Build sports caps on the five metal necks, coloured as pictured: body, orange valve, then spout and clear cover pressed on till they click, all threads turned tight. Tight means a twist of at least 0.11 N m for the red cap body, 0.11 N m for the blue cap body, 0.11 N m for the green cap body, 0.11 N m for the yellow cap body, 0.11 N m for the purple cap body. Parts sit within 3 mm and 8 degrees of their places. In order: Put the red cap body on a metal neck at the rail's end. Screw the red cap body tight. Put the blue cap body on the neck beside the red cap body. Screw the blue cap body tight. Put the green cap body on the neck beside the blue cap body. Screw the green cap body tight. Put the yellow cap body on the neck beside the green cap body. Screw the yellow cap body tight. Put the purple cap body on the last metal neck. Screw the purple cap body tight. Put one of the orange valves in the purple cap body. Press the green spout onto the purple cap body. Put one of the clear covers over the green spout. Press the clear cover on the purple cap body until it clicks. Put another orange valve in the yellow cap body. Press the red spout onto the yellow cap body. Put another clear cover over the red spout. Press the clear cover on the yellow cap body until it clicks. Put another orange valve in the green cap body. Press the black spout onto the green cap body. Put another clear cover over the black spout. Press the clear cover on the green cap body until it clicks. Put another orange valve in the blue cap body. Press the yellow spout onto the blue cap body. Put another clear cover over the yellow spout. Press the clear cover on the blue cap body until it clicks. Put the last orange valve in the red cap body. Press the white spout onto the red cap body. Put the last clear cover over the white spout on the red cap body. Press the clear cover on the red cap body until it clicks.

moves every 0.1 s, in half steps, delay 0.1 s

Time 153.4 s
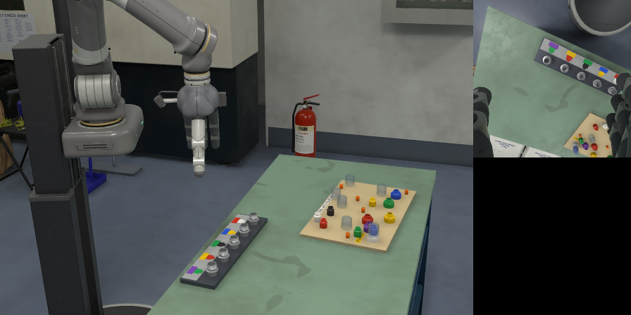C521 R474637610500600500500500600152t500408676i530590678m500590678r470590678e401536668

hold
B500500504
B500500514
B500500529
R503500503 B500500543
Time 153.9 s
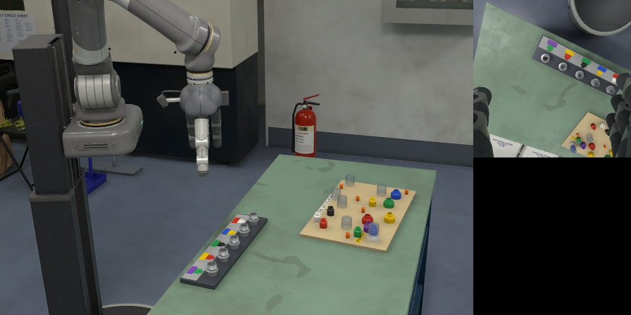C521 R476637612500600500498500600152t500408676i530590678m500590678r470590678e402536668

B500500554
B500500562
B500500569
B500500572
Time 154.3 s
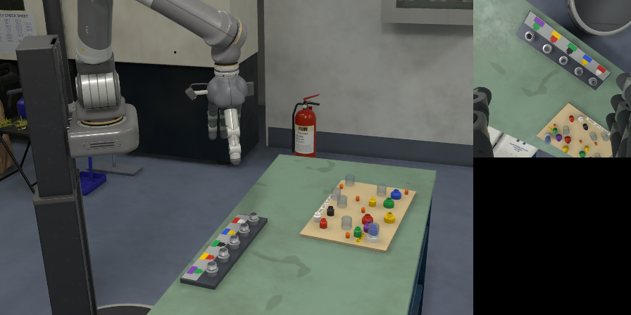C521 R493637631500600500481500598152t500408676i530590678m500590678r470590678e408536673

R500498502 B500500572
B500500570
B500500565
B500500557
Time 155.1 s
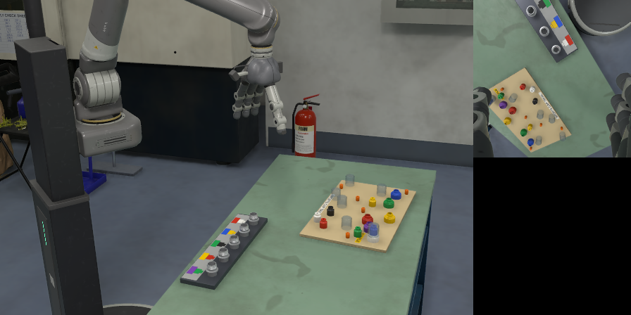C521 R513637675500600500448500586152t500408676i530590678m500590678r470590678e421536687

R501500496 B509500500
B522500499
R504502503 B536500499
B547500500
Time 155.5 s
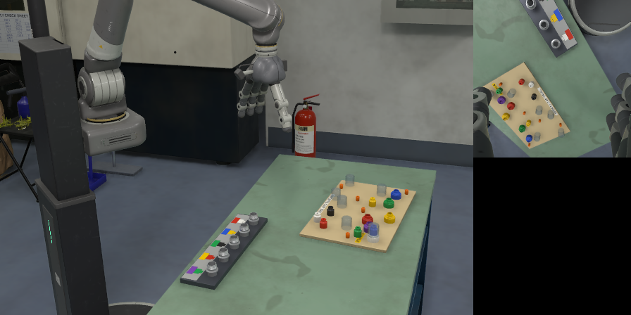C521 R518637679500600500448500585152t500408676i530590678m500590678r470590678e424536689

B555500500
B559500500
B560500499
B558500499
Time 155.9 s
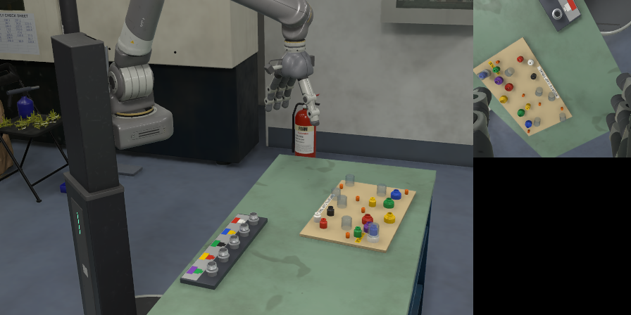C521 R540637692500600500448500585152t500408676i530590678m500590678r470590678e444536702

B553500500
B543500500
B531500500
B518500500
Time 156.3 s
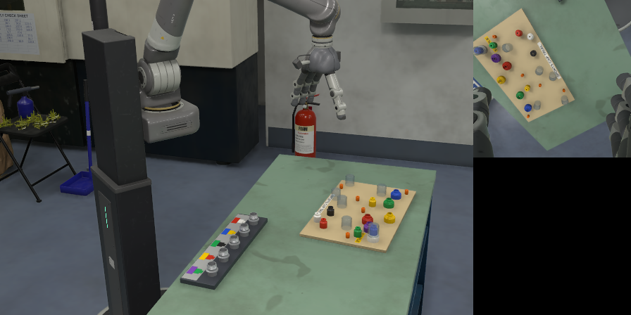C521 R558638703499600500448500585152t500408676i530590678m500590678r470590678e464536713

B507500498
B500500491
B499500479
R498500498 B500500465
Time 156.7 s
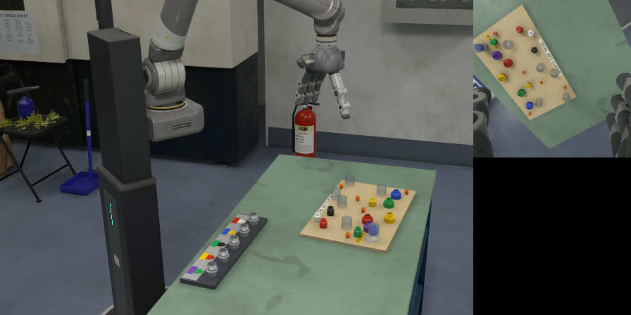C521 R560637702500600500449500586152t500408676i530590678m500590678r470590678e468536715

B500500454
R500500498 B500500445
B500500437
B500500430
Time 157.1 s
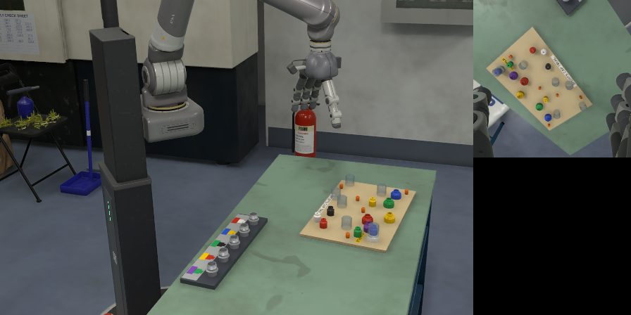C521 R552637682500600500463500593152t500408676i530590678m500590678r470590678e464536710

R500500500 B500500427
B500500425
B500500425
B500500427
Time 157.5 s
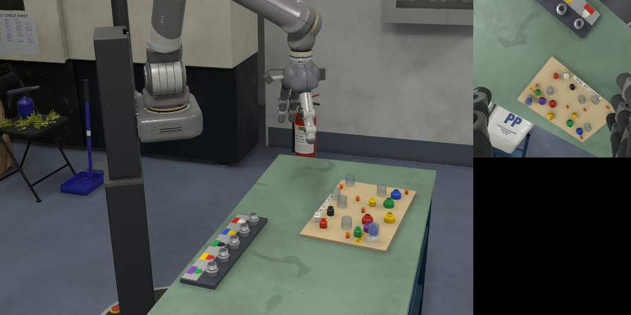C521 R536637655500600500485500599152t500408676i530590678m500590678r470590678e456536702

R500500500 B500500431
B500500438
B500500446
B500500456
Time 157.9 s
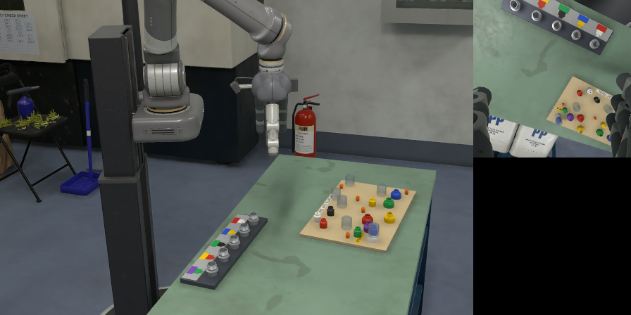C521 R516637634500600500505500600152t500408676i530590678m500590678r470590678e447536696

B500500468
R501500502 B500500480
R504500502
hold
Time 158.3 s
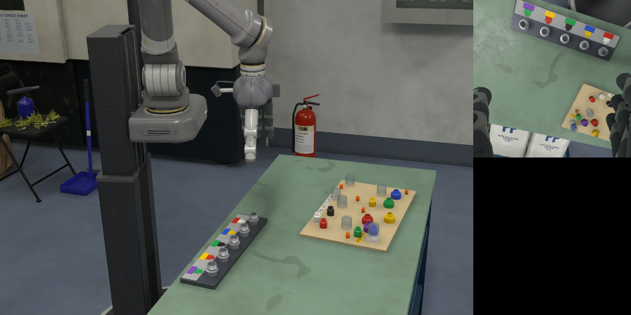C521 R506637626500600500514500599152t500408676i530590678m500590678r470590678e442536694

hold
hold
hold
Ri500502499r500502499
Ri500511495r500511495
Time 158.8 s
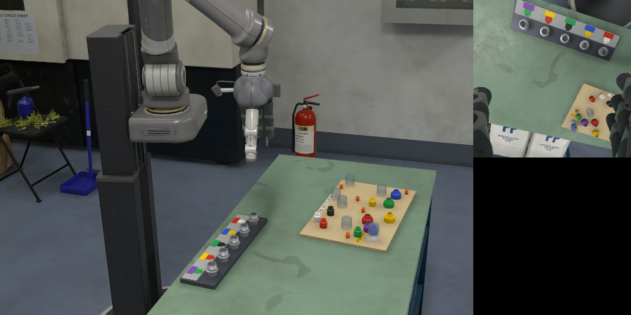C521 R507637626500600500513500599152t500408676i530590678m500590678r470590678e442536694

Ri500517491r500517491
Ri500523487r500523487
Ri500521487r500521487
Ri500518487r500518487
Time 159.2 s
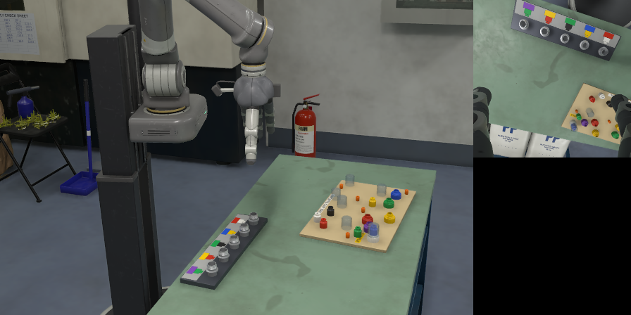C521 R507637627500600500513500599152t500407676i530610668m500590678r470610668e442536694

Ri500511491
hold
Ri500504496r500505496
R504500507
R511502514500502500500r500503497
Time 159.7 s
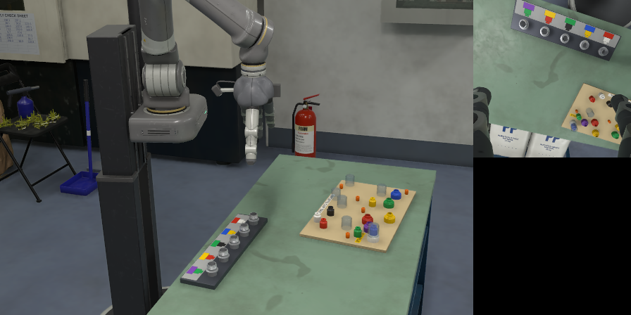C521 R507637627500600500513500599152t500407676i530622659m500590678r470623659e442536694

R526506531500504500500i500503497
R544512553500506500500
R562516574500508500500
R575518590500510500500
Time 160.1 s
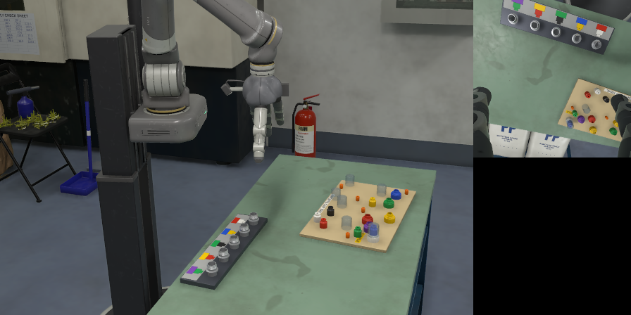C521 R514639635500600500517500599152t500407676i530621660m500590678r470624657e444535696

R582520598500510500500i500503497
R584520601500510500500
R585520603500512500500
R585520603502512499500i500503497e539506499
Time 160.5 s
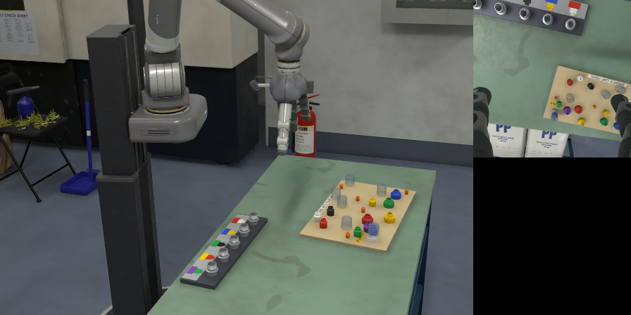C521 R532644657499600500525500597152t500407676i530620661m500590678r470624657e452534700

R585522603501512497500e542512495
R584522601501510497500i500503497
R585520603502510499500i500503497
R586520602500512500500i500503497
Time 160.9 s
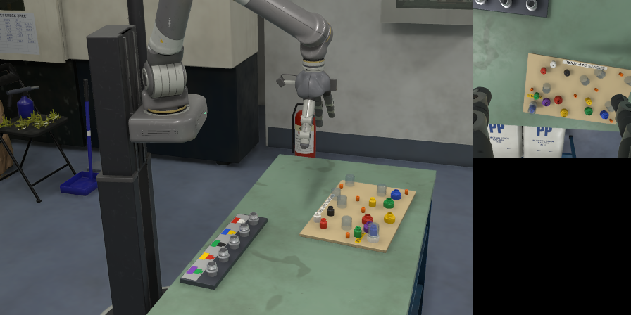C521 R551649680500600500534500594152t500407676i530618662m500590678r470624657e462537700

R578520593499510498500i500507494
R564516578501508497500
R546510559501506497500i500508493
R530506538501504497500i500503497
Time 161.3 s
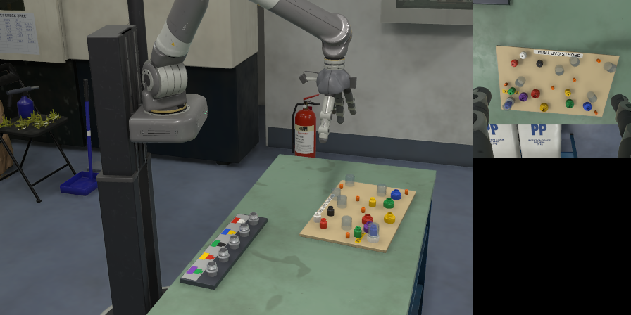C521 R566653699499600500541500591152t500407676i530623659m500590678r470624657e476541701

R517504520
R506502506
R500500500500500500500
R499500498
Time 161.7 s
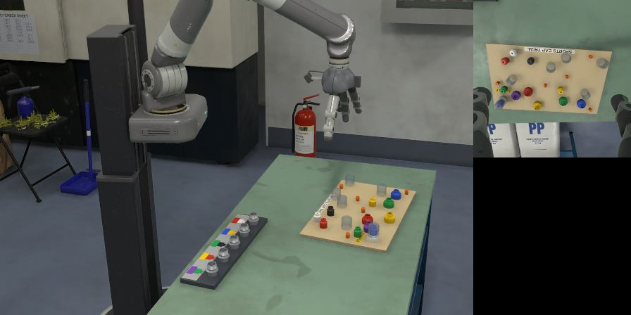C521 R570653703500600500542500591152t500407676i530624657m500590678r470624657e480543701

hold
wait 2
R499498498
hold
hold
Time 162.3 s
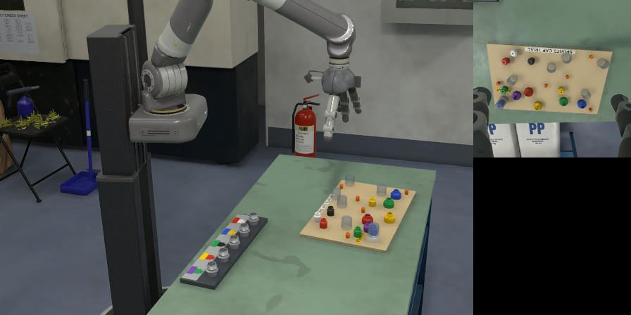C521 R570653702500600500542500591152t500407676i530625657m500590678r470624657e480543701

hold
R500508500t500508500m500492500
R502518499500502500500t500512500m500488500
R505532492500512500500t500511500m500489500
R512544481500526500500t500509499m500490499
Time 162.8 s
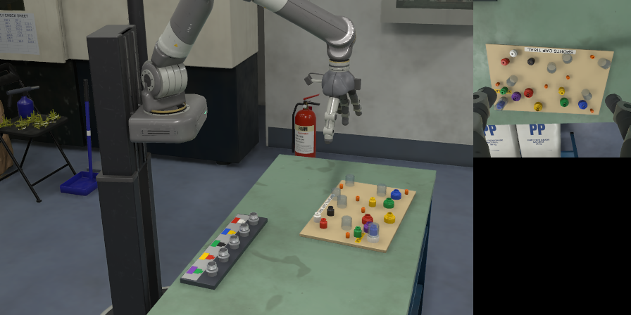C521 R570656702500600500544500590141t500417677i530625657m500580679r470624657e481543701

R524550462501552497500t500507499m500489499
R532552445501578497500t500507500m500489500e536534478
R541552433501594497500t500507500m500488500
R545554425500602496500t500507500m500487500
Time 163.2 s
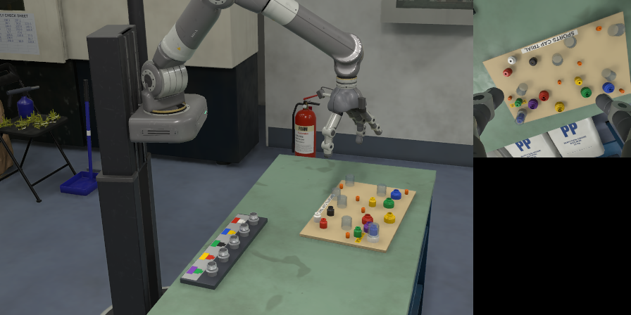C521 R575667693500600500580500561119t500425676i530625657m500568678r470624657e487549697

R546552427500604496500t500508500m500488500
R543552429500602496500t500508499m500488500
R538552439500586496500t500508499m500488500
R530552453500566496500t500509500m500488500
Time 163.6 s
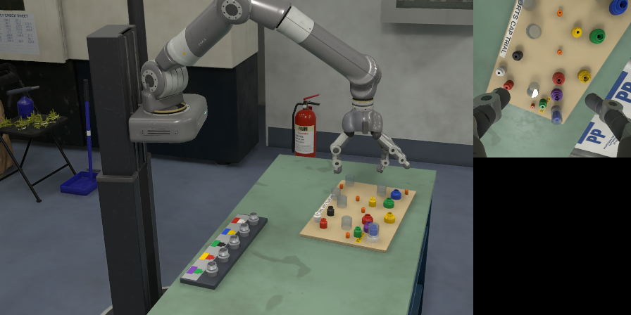C521 R585679677502600499599498488096t500434676i530625657m500553678r470624657e498560695

R518552472500540496500t500509500m500488500
R507552489501516497500t500510500m500488500
R501550494499504498500t500510500m500488500e511526484
R502546499t500510500m500495500
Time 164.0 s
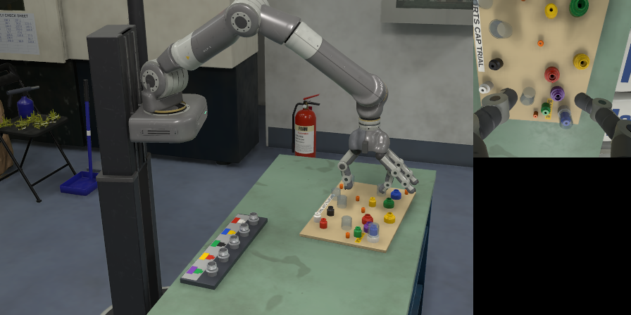C521 R588691671502600499593497462072t500444676i530625657m500538678r470624657e505568693

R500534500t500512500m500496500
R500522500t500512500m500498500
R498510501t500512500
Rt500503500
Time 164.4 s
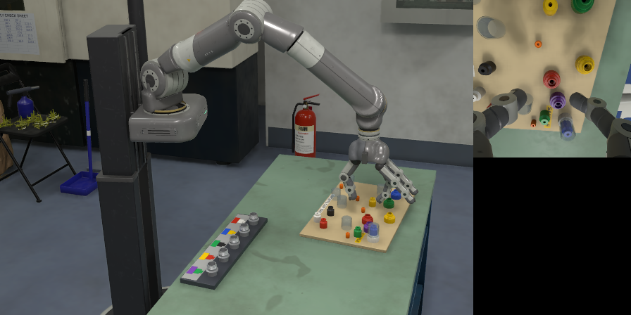C521 R588697671503600499593497463054t500456676i530625657m500533678r470624657e507572691

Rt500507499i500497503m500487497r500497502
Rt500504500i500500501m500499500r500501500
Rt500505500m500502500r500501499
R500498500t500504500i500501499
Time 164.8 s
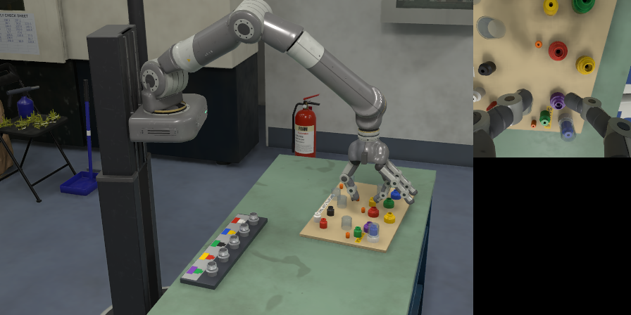C521 R588697671503600499593497463042t500463676i530624658m500527677r470623658e507572691

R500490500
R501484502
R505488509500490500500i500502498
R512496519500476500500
